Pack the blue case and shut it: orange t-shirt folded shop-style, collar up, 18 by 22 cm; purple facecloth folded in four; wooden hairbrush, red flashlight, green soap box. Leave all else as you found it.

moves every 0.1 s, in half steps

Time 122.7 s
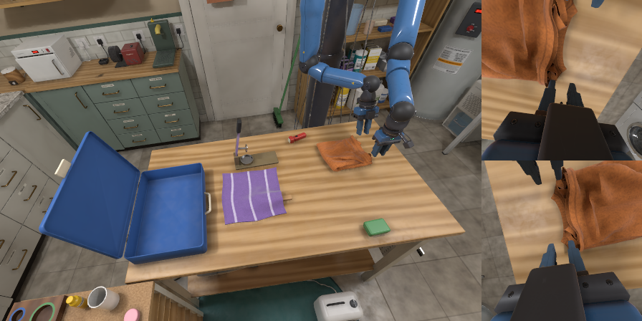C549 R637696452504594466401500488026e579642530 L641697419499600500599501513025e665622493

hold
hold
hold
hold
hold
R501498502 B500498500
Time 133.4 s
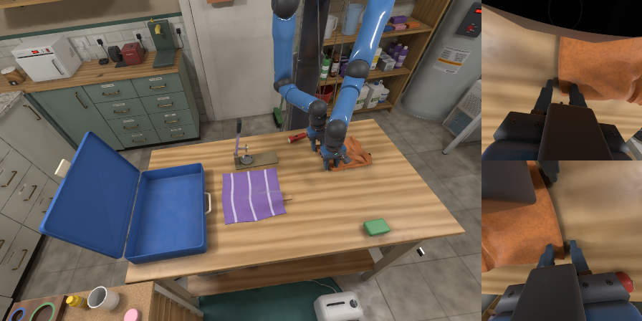C549 R582707442515599492402514487033e547662521 L589707412513599502598486513034e618630479

R500504500 L500504500
R500506500 L500504500
R500506500
R500506500 L500504500
hold
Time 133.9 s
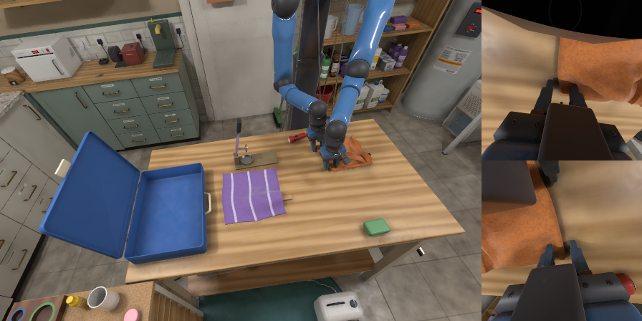C549 R582708442515598492402514487033e547662521 L590708412513599502598486513034e618630479

R500504500 L502504499
hold
R502506499 L500504500
R502506499500500500496 L500506500500500500494
R502506499 L503504501
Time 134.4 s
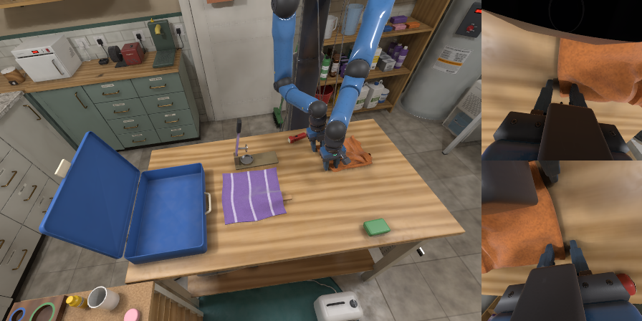C549 R582709442516598491402514487031e547662521 L590708412514599501598486513034e618629479

R504506500500500500491 L504504500501500502489
R504506500 L506506499
R504508500501500502495 L507504501500500500485
R505506502 L505504502
R504506500500500500493 L504506500502500499493
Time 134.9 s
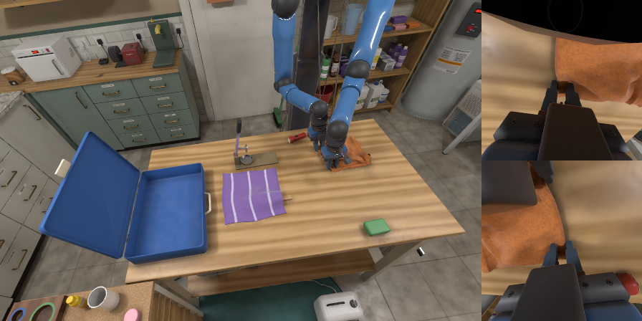C549 R584708442516598492402514487019e547662520 L591708412513599501598487513019e619631480

R504508500 L507508501
R505508502501500502496 L507506501501500502496
R505508502 L508506502
R505508502501500502495 L510508501500500500495
R505508502500500500495 L510508501500500500495
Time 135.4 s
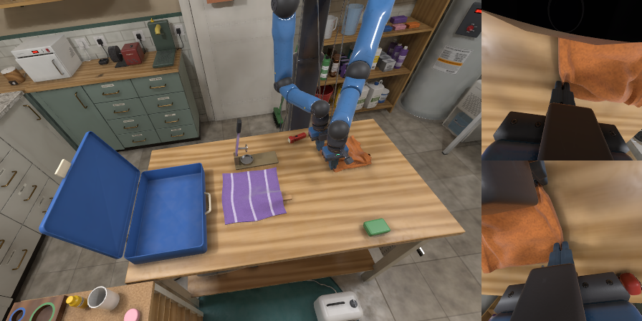C549 R585708442515598491402514487004e547662520 L592708412513599501598487512003e620632480

R505506502
hold
hold
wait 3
R503506501501500502497 L504506500502500499497
hold
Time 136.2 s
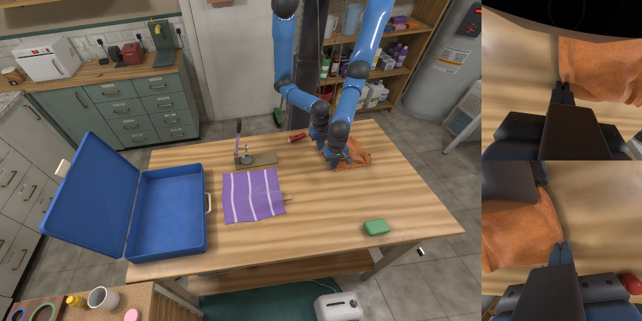C549 R585708442515598491402514487004e547662520 L592708412513599502598487512003e620632480

hold
hold
hold
hold
hold
R500502500 L504502500
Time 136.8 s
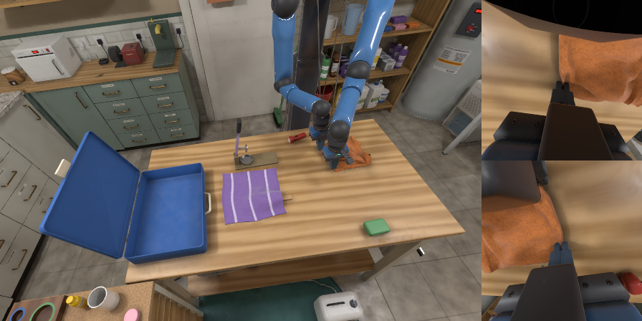C549 R585708442515599491402514487003e547662520 L592708412513599502598487512002e620632480

R500490500e498484501 L504490500e501486502
R502472499e498466501 L504474500e501468502
R502456499e500458500 L503458501e501460502
R501450502e500458500 L501450502e502462503
R499452503e500460500 L501452502e501462502
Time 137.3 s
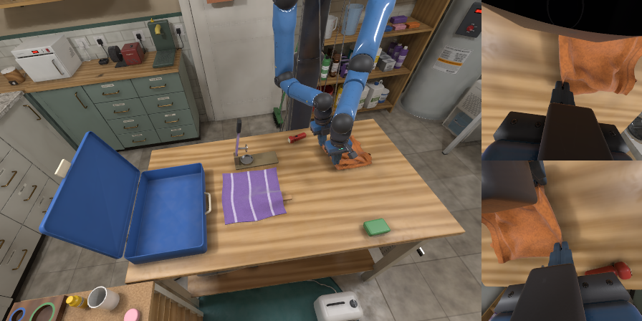C549 R586698442515599491402514487003e547654520 L593698412513599502598487512002e621624481

R498456501e500460500 L500456500e500460500
R500462500e500460500 L500462500e500460500
R502462499e500460500 L500462500e500460500
R500464500e500460500 L500464500e500460500
R500474500e499460503 L500474500e498456497
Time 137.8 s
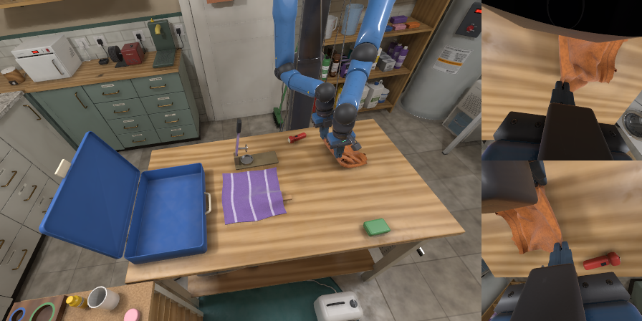C549 R585688442515599492402514487003e547643520 L593688412513599502598487512002e621613481

hold
hold
hold
hold
L500498500
